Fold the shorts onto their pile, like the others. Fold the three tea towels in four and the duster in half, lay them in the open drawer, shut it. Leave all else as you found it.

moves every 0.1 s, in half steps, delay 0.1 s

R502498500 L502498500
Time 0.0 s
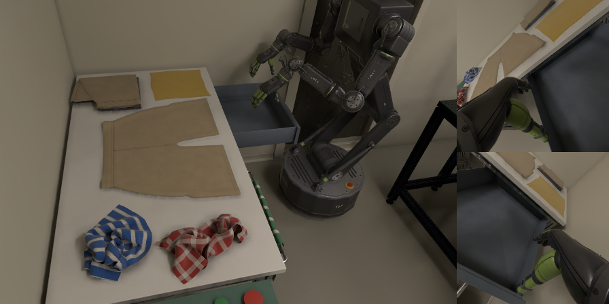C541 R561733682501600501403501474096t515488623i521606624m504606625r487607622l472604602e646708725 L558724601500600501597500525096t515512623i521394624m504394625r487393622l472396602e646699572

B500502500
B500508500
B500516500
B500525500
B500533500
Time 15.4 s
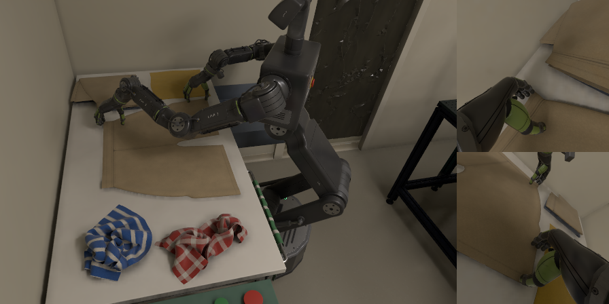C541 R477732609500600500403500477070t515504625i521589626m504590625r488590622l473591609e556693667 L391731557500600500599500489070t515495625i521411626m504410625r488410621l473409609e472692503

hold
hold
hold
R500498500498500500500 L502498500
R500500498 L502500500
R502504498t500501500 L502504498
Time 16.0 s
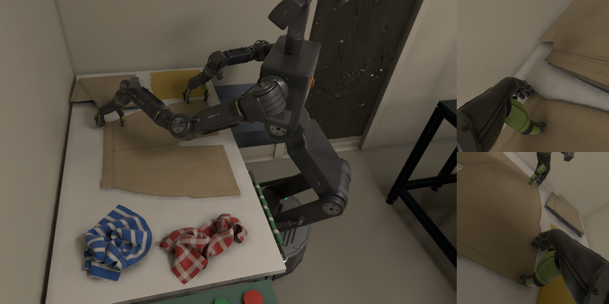C541 R476733609500600499403500477070t515504625i521589626m504590625r488590622l473591609e555693666 L391733556500600500599500489070t515495625i521411626m504410625r488410621l473409609e473692503

R502504498 L502506498
R502504500 L502506498
R502506498i500500499 L502508498
Li500500499
hold
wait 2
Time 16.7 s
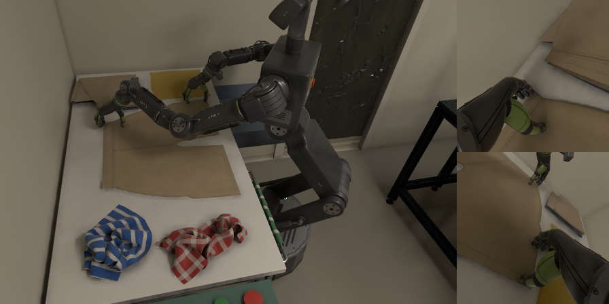C541 R476733609500600499403500477070t515504624i521589625m504590625r488590622l473591609e555694666 L391733556500600500599500489070t515496624i521411625m504410625r488410621l473409609e473692503

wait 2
Rt501505500i500496500m500499500r500493500l500494501 Lt500496500i500504501m500501500r500507500l500506501
R502504500t501513500i500492501m500497500l500494501 Lt501488500i500508501m500503500l500506501
Rt501521499i500488500m500494500r500493500l500495500 Lt501480499i500512500m500506500r500506500l500505500
Rt501520499i500489500m500493500r500496500l499499499 Lt501479499i500512500r500503500l499500499
R502506498t501518498i500489499m500492500r500494500l499498498 Lt502474496i500514498m500508499r500505500l499501498
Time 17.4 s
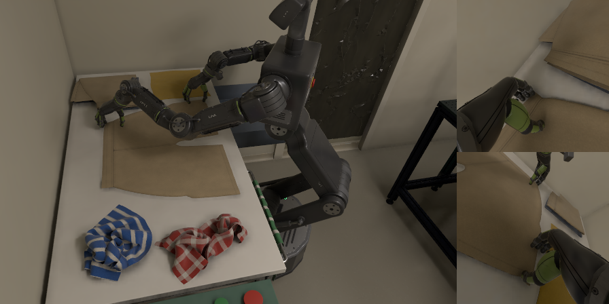C541 R476733609500600499403500477052t515516624i521581625m504586625r488583622l474582611e555694666 L391733557500600500599500489056t515488624i521419625m504414625r488417621l474418611e473692503

Rt500509498i500491499m500492499r500492500l499495498 Lt501483497i500510499m500508499r500508500l499504498
Rt500503500i500495500l500492498 Lt501490498i500505499r500506500
Rt499494501i500500501m500499500r500499500l499501499 Lt500504501i500497501m500501500r500501500l499499499
Rt499487502i500505501m500503501r500505500l500507500 Lt499513502i500491501m500497501r500496500l500494500
Rt499485501i500507500m500505501r500507500 Lt499515502i500490501m500495501r500494500
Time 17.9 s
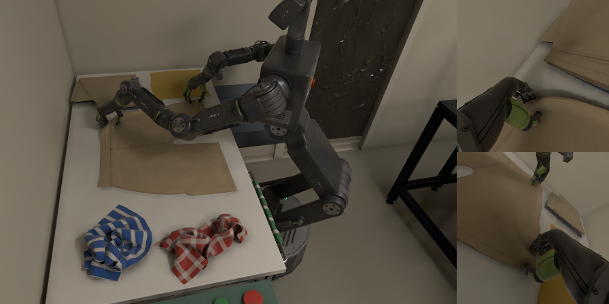C541 R476733609500600499403499477036t516526623i521575625m504578625r488576622l473576609e555694666 L391733557500600500599500489034t516474623i521427625m504422624r488423622l472421609e473692503

Rt500486501i500507500l500506500 Lt499516502i500492501m500497501l500496500
Rt500488500i500506499 Lt499514501i500496500
Rt500490501i500504500 Lt500512500i500499500
hold
Rt500504500i500498500m500499500r500495500l500494500 Lt501496500i500501500m500501500r500506500l500506500
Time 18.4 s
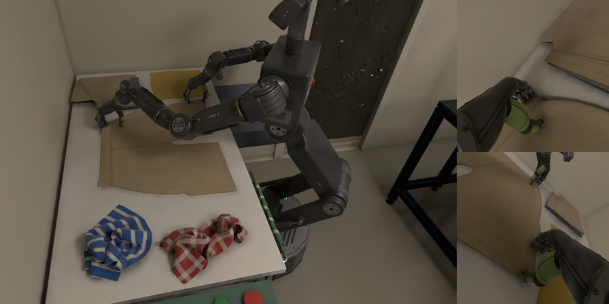C541 R476733609500600499403500477058t515510624i521583625m504582625r488582622l472585610e555694666 L390733556500600500599500489056t514490624i521418625m504418626r488417622l472416609e473692503

Rt501516499i500492500m500497500 Lt501485499i500506500m500503499
R504504501t502529495i500486499m500493499 Lt502473497i500511499m500506499
Rt503537490i500481497m500491498 Lt503468493i500514498m500508498
Rt503530491i500483497m500490498r500495500l500496500 L500508498t503472492i500514497m500509498r500504500l500503500
R502504498t501511497i499488498m500492499r500492500l500493500 Lt501486496i500508498m500508499r500507500l500506500
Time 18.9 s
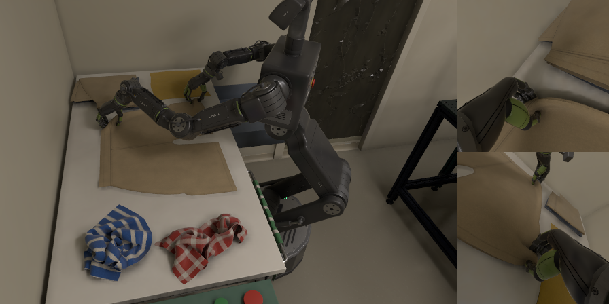C541 R476733609500600499403500477011t517544617i521567623m504573624r488577622l472578610e556694666 L391734557500600500599500489018t517462620i521432624m504426624r488424622l472422609e473692503

R502504498t499496503i500496500m500495500r500491500l500491500 Lt500500501i500503500m500505500r500508500l500508500
Rt498490505i500499501m500497501r500492500l500492500 L505504497t499508504i500499501m500503501r500508500l500507500
R504504499t498490505i500500501m500498501r500494500l500494500 L503506496t499509504i500498502l500505500
Rt499492503i500501501m500499501 Lt499507503r500504500l500503500
R504506499t499494503r500497500l500497500 L503508496t499507502m500500501r500503500l500503500
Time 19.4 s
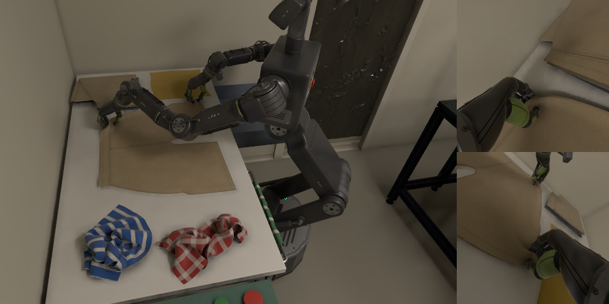C541 R476733609499600499403499477014t516538622i521564624m504568624r488565622l472567610e556694666 L390734556499600500599501489014t516462621i521435624m504432624r488433622l472431609e473693503

Rt500495502 Lt499506502r500503500
Rt500495502i500502501r500499500l500499500 L503510496498500498500t499507502i500497501r500501500
Rt500490502i500505501m500502501r500505500l500505500 Lt499510503i500495501m500497501r500496500l500496500
Rt499485502i500508501m500505501r500510500l500510500 L505510497t499515503i500492501m500495501r500491500l500491500
Rt499484502i500509501m500506501r500511500l501511500 Lt499515502i500492500m500494500r500490500l501490500
Rt499485501i500508500m500506500 L503510496t500516502i500493500
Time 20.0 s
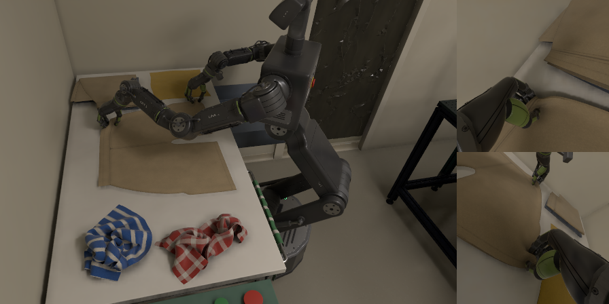C541 R476733609499600499403499477021t516532623i521567625m504570625r488568622l472570610e556694666 L390733557500600500599500489022t515467623i521431625m504430625r488432622l472430610e473692504

R502506500t500486501i501507501 Lt500515501i500497500m500498500
Rt500488500i501505500 L505510497t500515501i500499500
Rt500490501m500501500 L505508497t500513501
R504506499t500503500i500499500m500499500r500495500l500495500 L505508497t501499501i500501500r500505500l500505500
Rt501516498i500493499m500496499 Lt502485498i500506499m500503499
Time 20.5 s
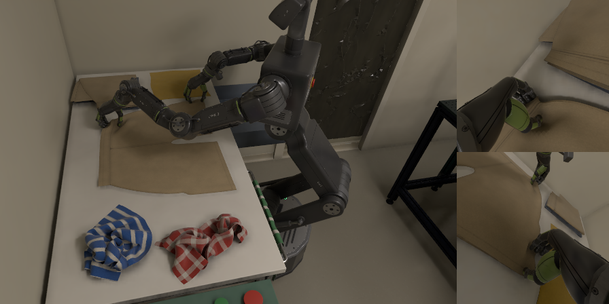C541 R476733609500600499403500477042t515518624i521575625m504576625r488575622l473577610e555694666 L390733556500600500599500489041t514481624i521425625m504426625r488425622l473423609e473692504

Rt502529493i499486497m500492498 Lt503472494i500512498m500507498
Rt504537487i499481495m500490497 L503508496t504465488i500516496m500509497
Rt503530487i499482495m500490497r500497500l500497500 Lt503470488i499516496m500510498r500503500l500502500
Rt501514495i500490498m500493499r500495500l500495500 Lt501485495i499510498r500505500l500504500
Rt500502501i500494500m500496501r500495500l500495500 L503502496t500497500i500505500m500504500r500506500l500505500
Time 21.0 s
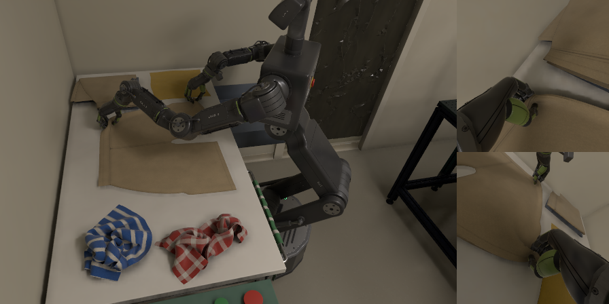C541 R476733609500600499403500477002t517548617i520563623m504567623r488570622l473572610e556694666 L391734556500600500599500489003t517454617i521437622m504434623r488430622l473428610e473692503

R504504501t499496503i500496500m500498501r500495500l500495500 L501506496t500502502i500503500m500501501r500506500l500506500
Rt499494503i500497500r500495500l500495500 Lt499505503i500502500r500505500l500505500
Rt499493503i500498500m500498500 Lt499506503i500500501m500500501
Rt499494502 L503508496t499506503i500499501
R504506499t499492503i500501501m500500501r500502500l500502500 Lt499509503i500497501m500498501r500498500l500498500
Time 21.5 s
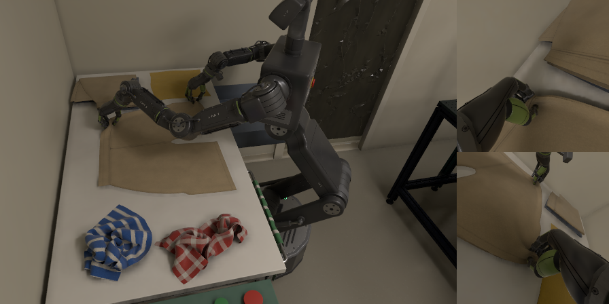C541 R476733609499600499403499477006t517542621i521562624m504565624r488562622l473564610e556694666 L390734557500600500599500489004t516457620i521439624m504437624r488438622l473436610e473692503

Rt499488503i500504501m500502501r500505500l500505500 Lt499513503i500495501m500497501r500496500l500495500
Rt499488503i500505501r500506500l500506500 Lt499514503m500497501r500495499l500495500
Rt499488502i501505501m500503501 Lt499515503i500495501m500497501
Rt499489502i501505501 Lt499514503
Rt500499501i500501501m500499500r500494500l500494500 Lt500504502i500500501m500501500r500505500l500505500
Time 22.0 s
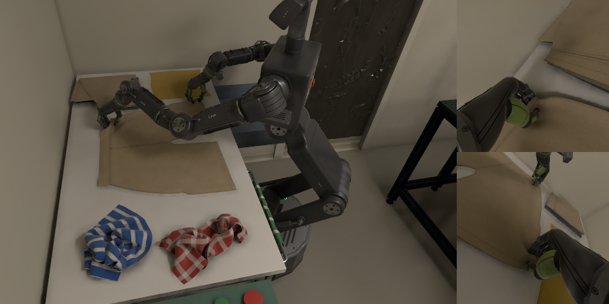C541 R476733609499600499403499477018t516532623i521565625m504566625r488567622l473569610e556694666 L390733556500600500599500489016t515466622i521434625m504434625r488433621l473431610e473692503

R502506500t500506499i500497499m500498499 L505510497t500495499i500504499m500503499
Rt501513497i500494499m500496499 L505510497t501487497i500508498m500505499
R502506498t501515496i500493498m500496499 Lt502484495i500509497m500505498r500503500
R502504498t502519493i499490497m500495498 L501506496t503480492i500511497m500506498
Rt502519491i499488496m500493498r500499500l500499500 Lt502481492i500511497m500506498r500502500l500501500
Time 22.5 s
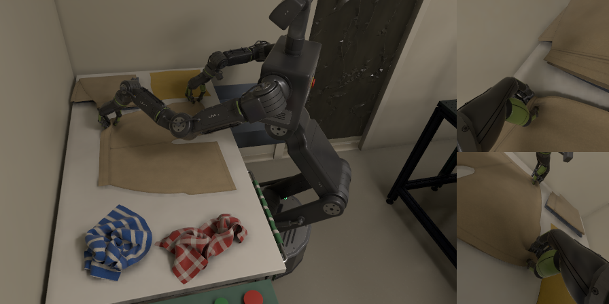C541 R476733609500600499403500477008t516540622i521562624m504564625r488561622l473563610e555694666 L391734556500600500599500489006t516459621i521439624m504437624r488438621l473436610e473692504

Rt503525486i499483494m500491497 L503506496t504473485i499517494m500509497l500502500
R504504499t503524487m501491497r500499500 Lt504473484i499517493r500502500
R504506501i500483494m501491497r500498500l500499500 Lt503474486m500509497r500503500l500503500
Rt503521488i500484494r500498500l500498500 L503508496t503478488i499516494m501508497
Rt502519490i499485494r500497500l500497500 Lt502480490i499514495m501507497r500503500l500502500
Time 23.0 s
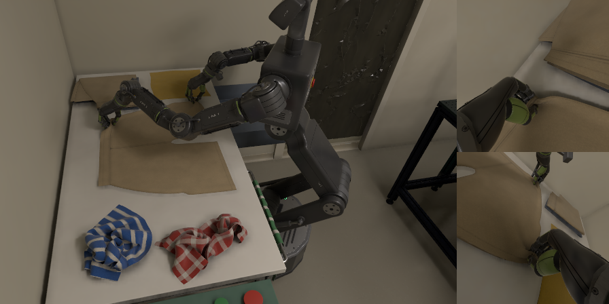C541 R476733609499600499403499477000t517546620i521561624m504562624r488560622l472562610e556694666 L391734556500600500599500489001t516455620i521439624m504440624r488440622l472439610e473692503

Rt501515493i499487496m500492498 Lt502484493i500513496m501506498l500502500
Rt502523487i499482493m500490496 Lt503477488i500517494m500508497
Rt503525486i499481493m500489496 Lt503475487i500518494
Rt504530482i499478491m501487495 L502510498t504469481i499522491m500511495r500501500
R504506499t504530480i499478490 Lt505468480i498523490m501511495
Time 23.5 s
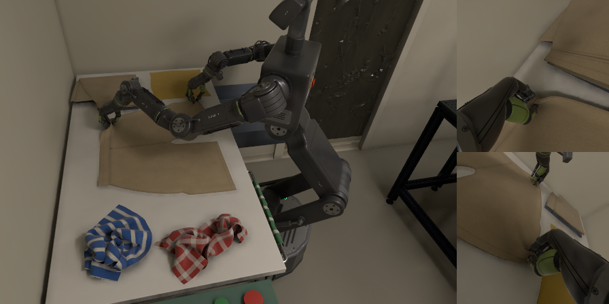C541 R476733609499600499403499477000t517546620i521560625m504562625r488557622l472559610e556694666 L391733556499600500599501489000t517455621i522439625m504441625r488443622l472441610e473693503

Rt504531480i498477490m501487495r500499500l500499500 L502510498t504467479m501512495r500502500l500501500
Rt501530480m500488495r500498500l500498500
Lt504469480i489518492r500502500l500502500
Ri499475489 Lm501513494r500502499
Ri501474489 Li491519491
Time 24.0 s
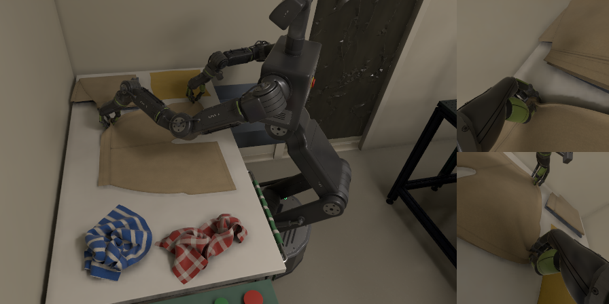C541 R476733609499600499403499477000t515549619i518562625m502558624r488555622l472557610e556694666 L391733557500600500599501489000t515451620i526442624m504441625r488444622l472443610e473692504

Li496523490
Rm502489495 Lr500501500
Lt506470480m500514494
Rr500499500 Lt507470480
Li498525489
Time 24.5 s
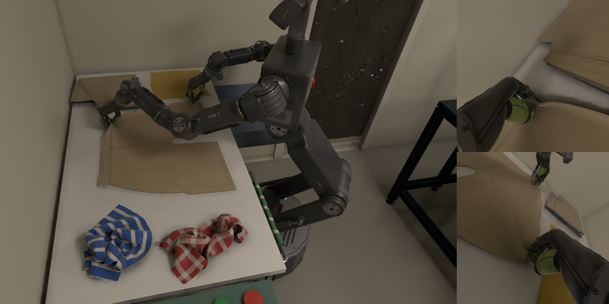C541 R476733609499600499403499477000t518550619i522562625m503558624r488555622l472557610e556694666 L391733557499600500599501489000t513451620i521439625m503440625r487445622l472444610e473692504

Lr500501500l500501500
hold
Lt507469480
hold
R505500497t503529481 L503506494
R505488495502500500500 L503498494i494524489r500501500
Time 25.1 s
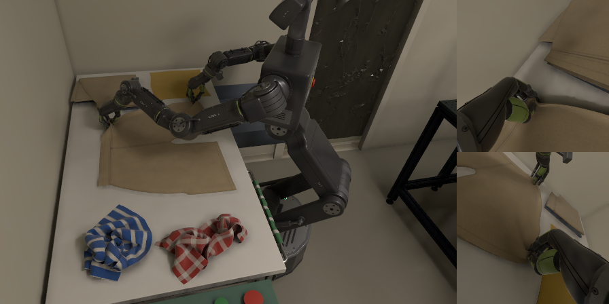C541 R476733609499600499403499477000t518550619i522562625m503558624r488554622l472557610e556694666 L391733557499600500599501489000t515451620i526440625m503440625r487446622l472444610e473692503

R505468491502500502500i497473488l500499500 L503486492m502515493
R508448485499500504500m501488495 L504470488500498500500
R509440479499500506500 L504460488500498500500l500501500
R509440477499500506500r500499500 L504460488500498500500
R507442477499498506500t503529481i497472488m502488494l500499500 L503466490500498500500
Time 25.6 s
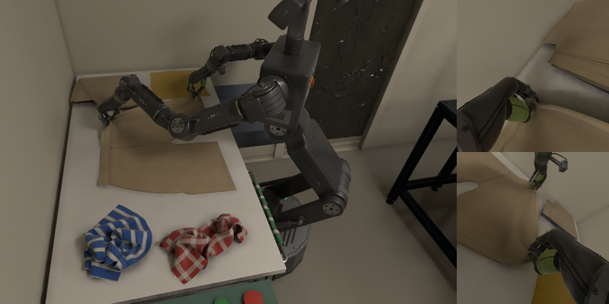C541 R477722605496600499403496477000t518550619i523562626m503557625r488554622l472556610e554692667 L391727555500600500599500490000t514451620i524440625m504440626r487446622l472445610e472692502

R508448475499498506500 L503470490
R508450473499500506500 L503472490500498500500
R510450471499500506500t504529480i498471487r500499500 L503474490500498502500
R511450469499498506500m501487494 L504476488499498504500i496526488
R511452465499498506500l500499500 L504476488501498504500
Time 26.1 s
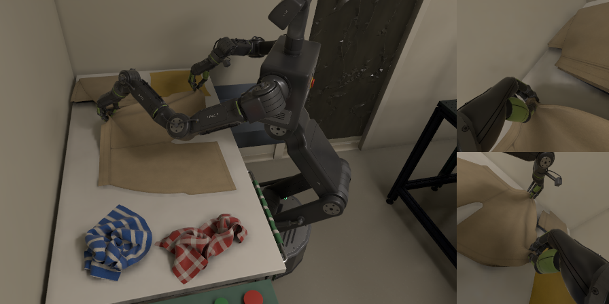C541 R479707597489599498404489476000t517551620i521563626m504558625r488552622l472555610e546688665 L392720552499600500600501492000t514451620i524440625m504440626r487446622l472445610e471690499

R511454463499498506500t504529480 L506478489502498502500
R510454461497498508500 L505480491500498502500
R512456459497498508500 L504480488499498504500
R512456457499498506500 L504480488499498504500
R513458455499498506500e453480475 L504482488499498504500
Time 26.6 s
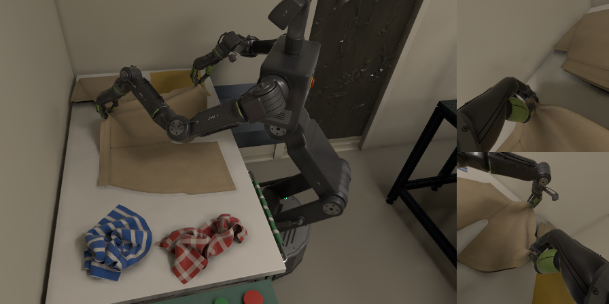C541 R481696588483599496405483475000t517551620i521563626m503557625r488552622l472554610e538686661 L392715549496600500600504493000t514451620i523439625m504440626r487446622l472445610e471690496

R513460453499498506500e454480471 L504484488501498504500
R515462452497500508500e455484465 L504486486
R516462448497500508500 L504486486500498502500
R515470454499498506500 L505490491499496504500
R511476465499498504500 L503492492
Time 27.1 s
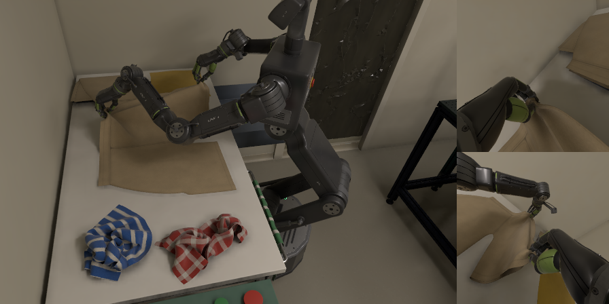C541 R484685574477597494406477474000t517551620i521563626m503557625r488552622l472554610e524681651 L393711546493600500600507495000t514451620i523439625m504440626r487446622l472445610e472690493

R507486479 L503494496
R505494493i499470487
hold
hold
Rt504530480
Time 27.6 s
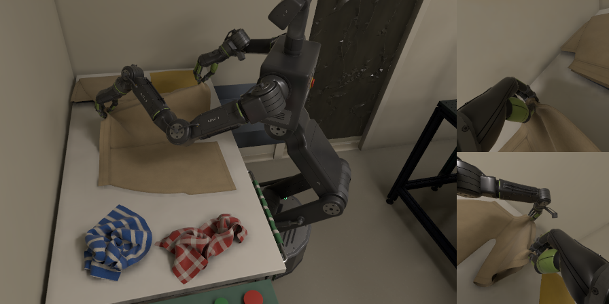C541 R485683570476597494407476474000t517551620i521563626m503557625r488552622l472554610e519679646 L393711545492600500600508496000t514451620i523439625m504440626r487446622l472445610e472690492

hold
hold
R504496501
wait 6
B499502500
B494508500
B487518500
B479528500
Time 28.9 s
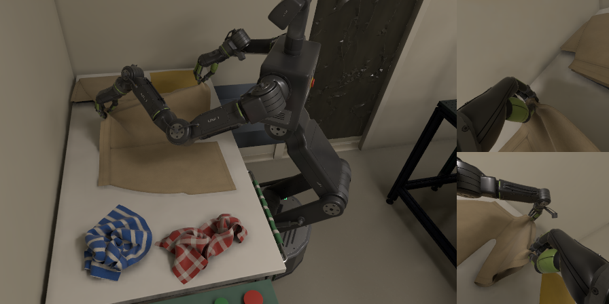C541 R485683570477597493407476474000t517551620i521563626m503557625r488552622l472554610e520679645 L393711545492600500600508496000t514451620i523439625m504440626r487446622l472445610e472690490

B473537500
B468544500
B464548500
B463550500
B464550500
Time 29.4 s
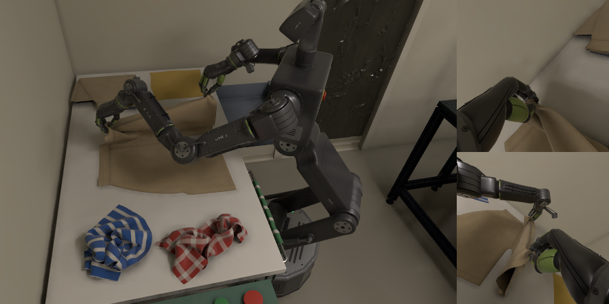C541 R493683544476597494407475474000t517551620i521563626m503557625r488552622l472554610e527679620 L401711519492600500600508496000t514451620i523439625m504440626r487446622l472445610e480690465

B466547500
B469542500
B474535500
B481526500
B488516500
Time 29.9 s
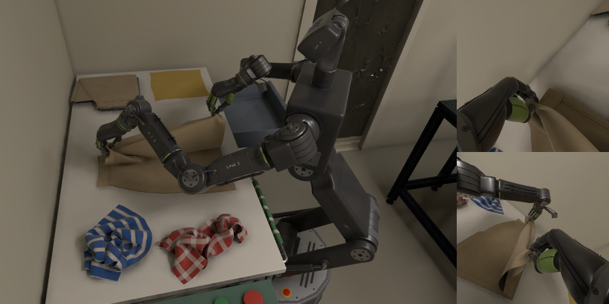C541 R501683514476597494407476474000t517551620i521563626m503557625r488552622l472554610e536679592 L409711489492600501600508496000t514451620i523439625m504440626r487446622l472445610e488690437

hold
hold
hold
hold
hold
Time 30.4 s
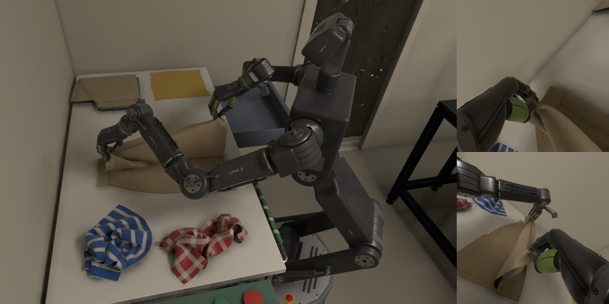C541 R503683511477597494406476474000t517551620i521563626m503557625r488552622l472554610e538679587 L410711486492600500600508496000t514451620i523439625m504440626r487446622l472445610e490690433

hold
hold
hold
hold
hold
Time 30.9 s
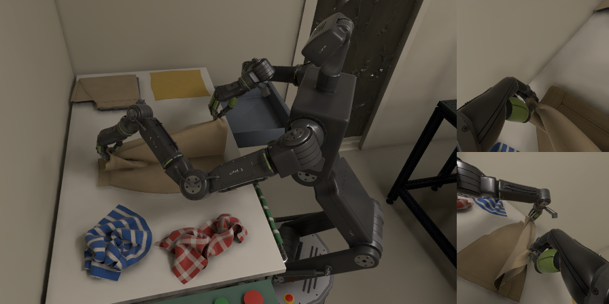C541 R503683510476597494407476474000t517551620i521563626m503557625r488552622l472554610e537679586 L411711485492600500600508496000t514451620i523439625m504440626r487446622l472445610e490690432

hold
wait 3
R502496500 L502496500
R502486502500500502500 L502482502502500502500
R501472506499500506500 L499466504506500503500
R498460512497500508500 L497450510509498505500
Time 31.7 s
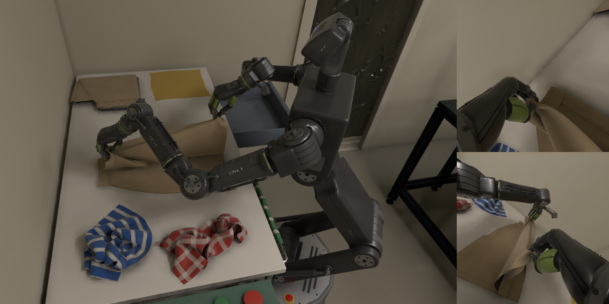C541 R503681511475597494407475474000t517551620i521563626m503557625r488552622l472554610e537679586 L410709486491600501600509496000t514451620i523439625m504440626r487446622l472445610e490690432

R495452518497500510500 L496442516511498508500
R493452523496498512500 L495442519513498508500
R492456525496498512500 L495446523513498508500
R492462527496500512500 L492454527513498508500
R490466529496500512500 L492462527513500508500
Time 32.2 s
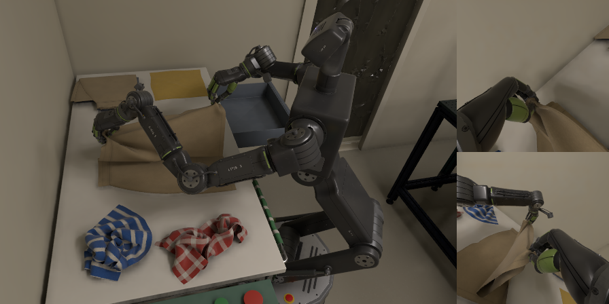C541 R500670516466594490410465474000t517551620i521563626m503557625r488552622l472554610e539674591 L408695491485598512599515499000t514451620i522439626m504440626r487446622l472445610e488686435

R489472531498500512500 L492472529511500508500
R489478533499500510500 L489480531511498508500
R487482536501502506500 L487486534509498505500
R484486538506504503500 L486490538506500503500
R481488544508504503500 L485492546506502501500
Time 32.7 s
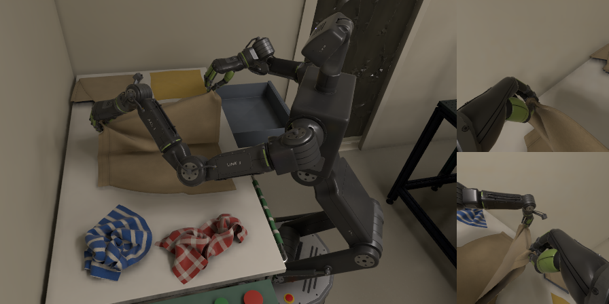C541 R496663525459591491413458475000t517551620i521563626m503557625r488552622l472554610e545674597 L404689500479595522598521502000t514451620i522439626m504440626r487446622l472445610e487684440

R483490546508504503500 L485494548506502501500
R486494538506502503500 L488494541
R490496529 L492496527502500500500
R496496514502502500500 L496496514
hold
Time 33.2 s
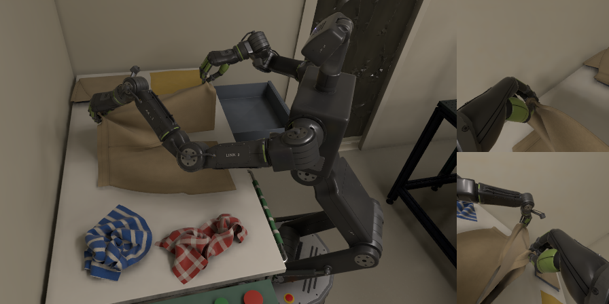C541 R491662536457590496413458475000t517551620i521563626m503557625r488552622l472554610e551673603 L400688511480595525598520501000t514451620i522439626m504440626r487446622l472445610e486679450

L503496496502500502500
R502498498
hold
hold
hold
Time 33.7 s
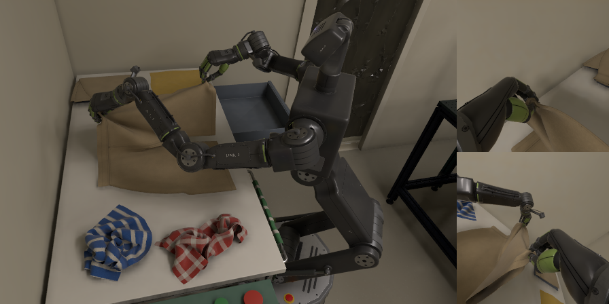C541 R491662536457590497413458475000t517551620i521563626m503557625r488552622l472554610e551673603 L400688511479594526598521501000t514451620i522439626m504440626r487446622l472445610e486679450

R502498498
hold
hold
hold
hold
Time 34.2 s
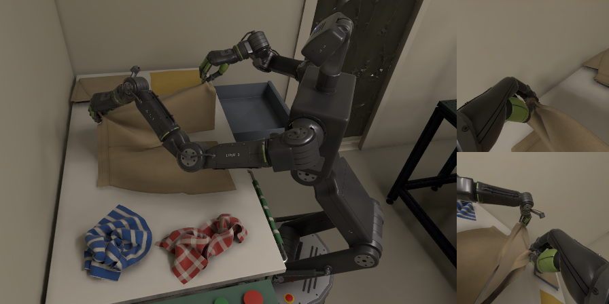C541 R491662536457590497413458475000t517551620i521563626m503557625r488552622l472554610e551673603 L400688511479594526598521501000t514451620i522439626m504440626r487446622l472445610e486679450

hold
hold
hold
hold
hold
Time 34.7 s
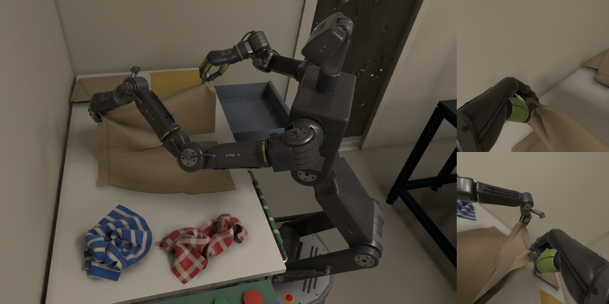C541 R491662536457590497413458475000t517551620i521563626m503557625r488552622l472554610e551673603 L400688511479594526598521501000t514451620i522439626m504440626r487446622l472445610e486679450

hold
hold
hold
hold
hold
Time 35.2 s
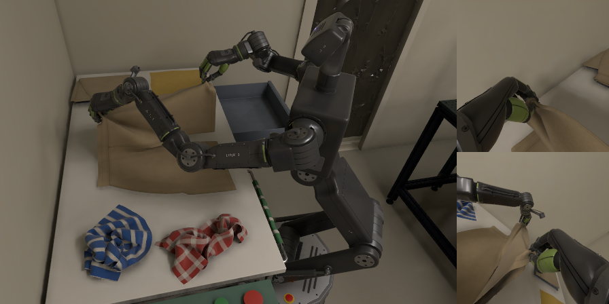C541 R491662536457590497413458475000t517551620i521563626m503557625r488552622l472554610e551673603 L400688511479594526598521501000t514451620i522439626m504440626r487446622l472445610e486679450

hold
hold
R505508497 L501508494504500499500
R509522493502500498500 L502518488511500496500
R510532487505500497500 L503526480517500494500
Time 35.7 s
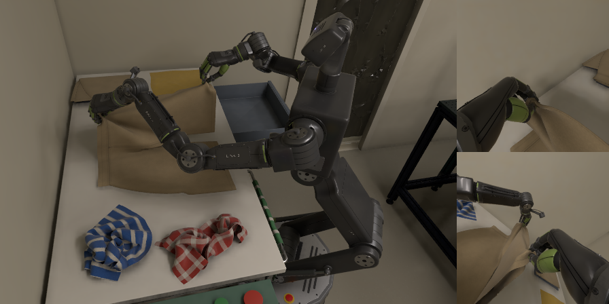C541 R491664536457590497413458475000t517551620i521563626m503557625r488552622l472554610e551673603 L400690511480594528598520502000t514451620i522439626m504440626r487446622l472445610e486680450

R511534481505500497500 L505526477519500495500
R512530471505500497500 L506526473515500496500
R511524463505502497500 L506520473510500498500
R512520457504502499500 L506516473508498499500
R515518452504502499500 L508512473508498499500e507516467
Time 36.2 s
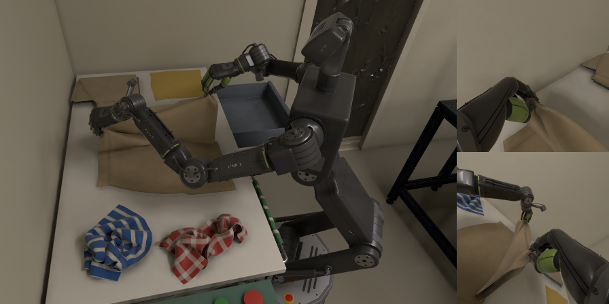C541 R494673529461592501411462474000t517551620i521563626m503557625r488552622l472554610e548677599 L401697505484590540599516504000t514451620i522439626m504440626r487446622l472445610e488688442

R516516448506502499500 L508512473508500499500e507516469
R516514446506502499500 L508512473508500497500
R516516448504500499500 L508512473508500497500
R515518450505500497500e464494456 L508512475508500499500
R515520454505500495500e469482465 L507514477508498499500
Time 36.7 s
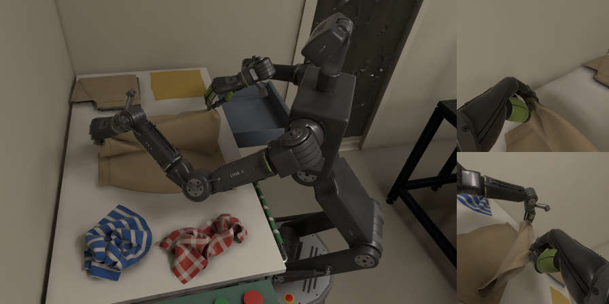C541 R498678515462592506410465474000t517551620i521563626m503557625r488552622l472554610e537677587 L403701497485587547599514506000t514451620i522439626m504440626r487446622l472445610e491693435

R514522458503498494500e477474476 L509514479506498499500
R514526460503496494500e481474479 L507516479506498499500
R514528460505496495500e479474477 L507516479506498499500
R514528460503496492500e480474473 L507516479505496497500
R514530462503496492500e482474473 L507516479505496497500
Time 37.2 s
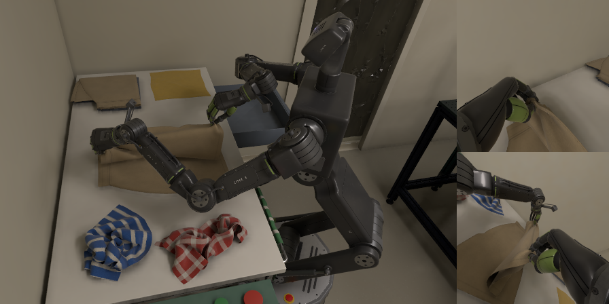C541 R501685503467594509409471470000t517551620i521563626m503557625r488552622l472554610e530670579 L405706491485584552599512509000t514451620i522439626m504440626r487446622l472445610e495698429

R511532463503498494500e482474471 L507516481506498499500
R511532463503496494500e484474471 L507518483506498499500
R513534464503496492500e485476467 L507518483504498499500
R513534466503496492500e486482470 L507516483504498499500
R511534469503496492500e490498470 L507516483506498499500
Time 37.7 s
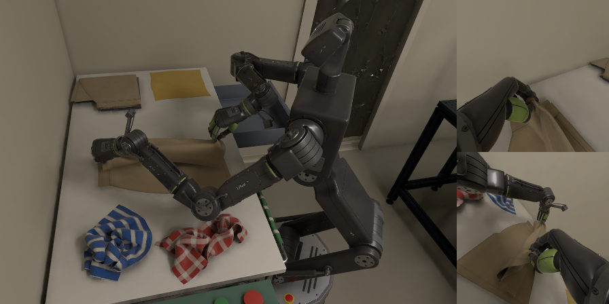C541 R504695492473596512408478467000t517551620i521563627m503557625r488552622l472554610e524663570 L406711486485582556599510512000t514451620i522439626m504440626r487446622l472445610e498702424

R511534469503496492500e491510468 L506518485506496499500
R511538469503496492500 L506520487504496499500
R512538471503496494500 L506518487504498499500
R510536473503496494500 L504514486504498499500
R510540473503496492500e500536474 L506518489502496498500
